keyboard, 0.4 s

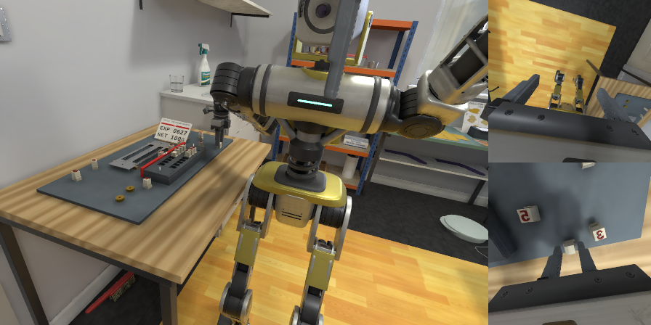R -76 449 1132, 0 100 0, 32 0 95, 30. L 137 27 208, 0 100 0, -95 0 31, 110. Base. Camera 491, 4 43 90, 100 -9 0

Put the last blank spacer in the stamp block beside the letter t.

R> x17
